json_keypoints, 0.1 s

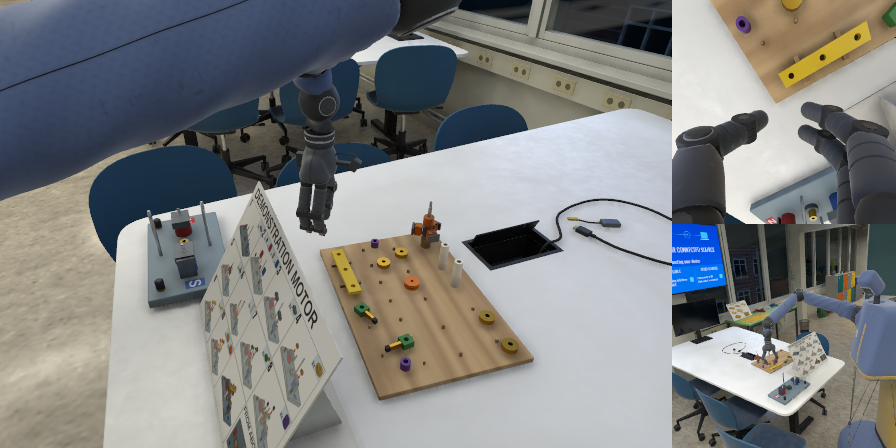R 813 -258 108, -2 1 -100, -98 -22 2, 37, tips 0 -31 176, 15 29 178, -15 29 178. Base. Camera 123 -710 650, 71 43 -56, 51 -86 -1
{"arm": {"points": [815.5, -259.0, 228.4, 841.0, -251.8, 107.9, 785.2, -264.1, 108.9], "thumb": [0.0, -30.5, 176.4], "index": [15.2, 29.2, 178.0], "middle": [-15.2, 28.8, 177.6]}, "base": [0.0, 0.0, 0.000]}

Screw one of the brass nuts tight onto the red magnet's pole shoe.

{"arm": {"points": [833.5, -308.6, 213.5, 857.9, -298.4, 92.9, 804.6, -319.4, 94.0], "thumb": [0.0, -30.4, 176.9], "index": [15.2, 29.2, 178.2], "middle": [-15.2, 29.1, 177.6]}, "base": [0.0, -0.1, 0.000]}
